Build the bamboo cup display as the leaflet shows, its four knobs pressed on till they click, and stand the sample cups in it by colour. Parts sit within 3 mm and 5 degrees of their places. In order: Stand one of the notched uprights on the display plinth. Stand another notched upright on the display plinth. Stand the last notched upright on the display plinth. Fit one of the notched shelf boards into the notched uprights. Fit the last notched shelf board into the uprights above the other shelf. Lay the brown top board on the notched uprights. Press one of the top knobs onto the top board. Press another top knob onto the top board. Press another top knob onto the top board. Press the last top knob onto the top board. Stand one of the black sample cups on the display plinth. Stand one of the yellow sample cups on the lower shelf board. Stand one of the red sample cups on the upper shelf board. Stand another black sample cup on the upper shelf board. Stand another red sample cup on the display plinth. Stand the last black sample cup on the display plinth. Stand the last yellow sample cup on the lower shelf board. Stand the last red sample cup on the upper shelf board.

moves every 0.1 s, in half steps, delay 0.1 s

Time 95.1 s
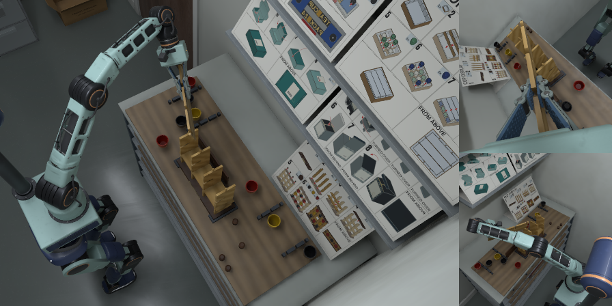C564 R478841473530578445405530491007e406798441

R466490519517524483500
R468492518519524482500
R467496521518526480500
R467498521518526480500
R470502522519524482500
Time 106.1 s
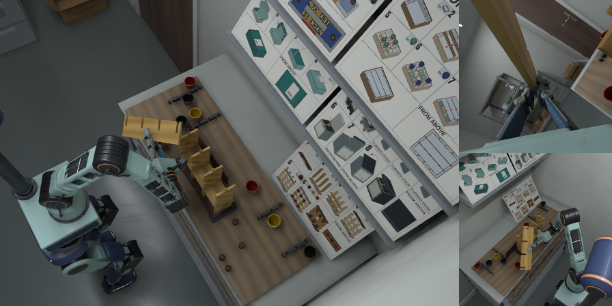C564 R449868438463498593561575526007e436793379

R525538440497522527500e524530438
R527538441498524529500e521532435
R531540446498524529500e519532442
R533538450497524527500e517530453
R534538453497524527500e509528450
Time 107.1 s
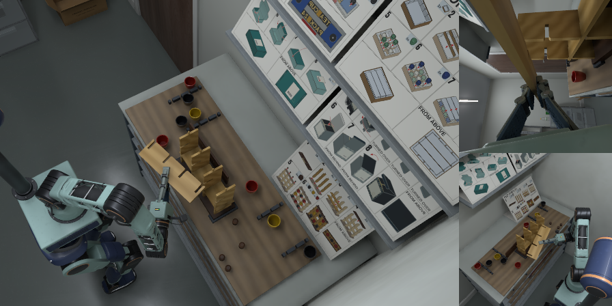C564 R467888411512493599518598504007e443807354

R548518485497522527500
R550514490498520522500
R532508495499512513500
hold
R500498500
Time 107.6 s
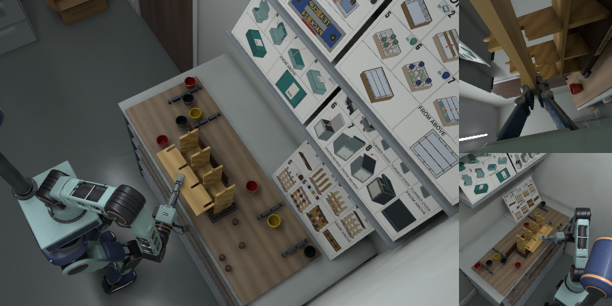C564 R478892407528499596499600502007e443807354

hold
hold
R500500500
R508500504497502499500
R520502508494504500500
R529502515494504500500
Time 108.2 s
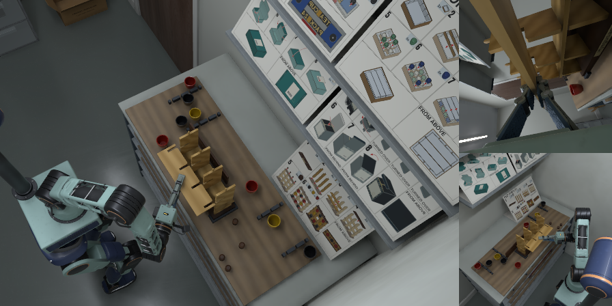C564 R479892408529500596500600500007e443806355

R538500522
R538500522
R531500521
R523500515
R517500511
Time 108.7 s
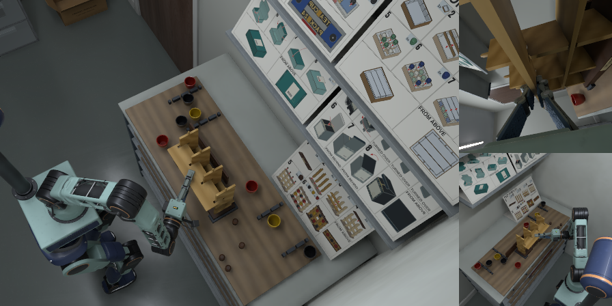C564 R488893413530502595500600498007e445807359

R514500510
R517498511
R522500513
R523502515
R525502516497504499500
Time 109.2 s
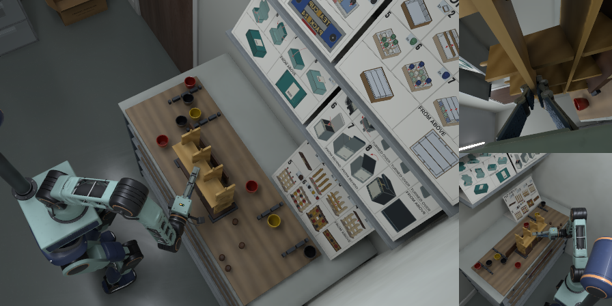C564 R492892416529501596499600499007e446808360

R528504517
R525508516
hold
hold
hold
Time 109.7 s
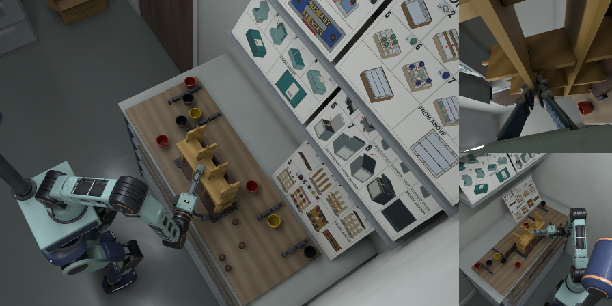C564 R496891418530502595497600499007e446807362

R505514507
R501514502
R496514500
R495512498
R493510498
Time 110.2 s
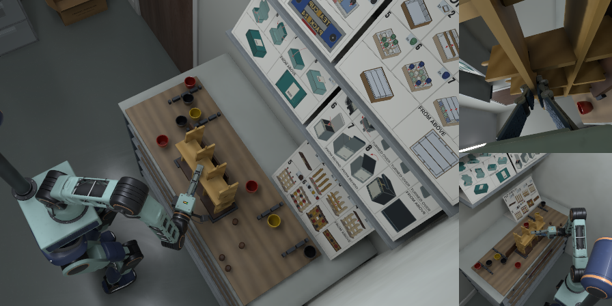C564 R494891417530500595498600500007e446808361

R492508496
R490508495
R490506495
R492502495
R493500494
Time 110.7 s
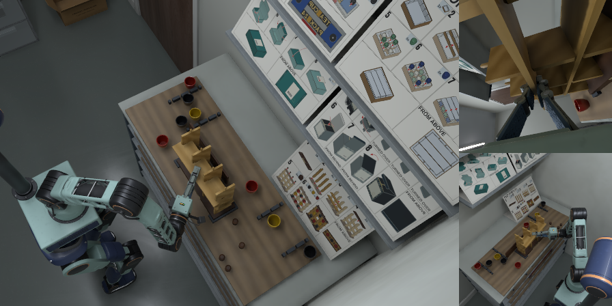C564 R492892416530502595499600499007e445807360

R492500495
R492498495
hold
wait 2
R501498502
R503498503500502500500
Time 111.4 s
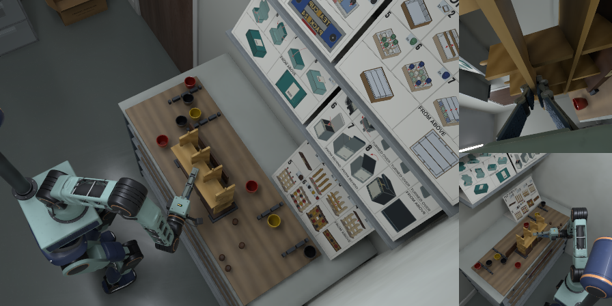C564 R490892415531502595499600498007e445807359

R507498506500504500500
R507500506499504498500
R507500506
R508500505502502499500
R508500505
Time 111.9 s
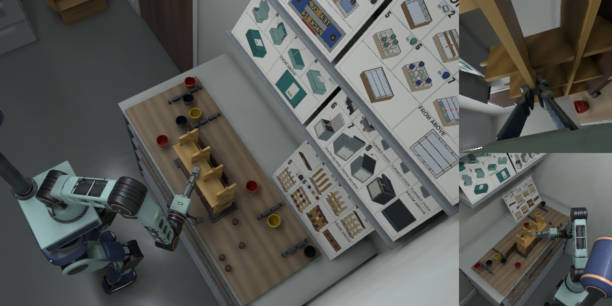C564 R492892416533502594499600498007e445807360

R508500505500500500500
R508498505
R508498505
R508498505
R507500506
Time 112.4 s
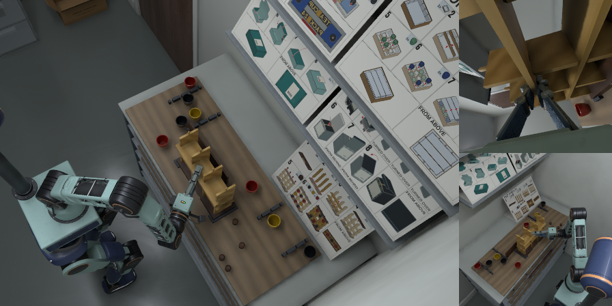C564 R495892417533502594499600498007e445807361

R507498506
R508498505
R508498504
R503500503
hold
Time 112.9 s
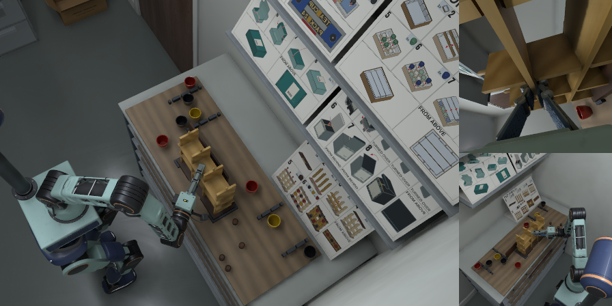C564 R497892419533502594499600498007e446807362

hold
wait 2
R503498501
hold
R503498503
hold
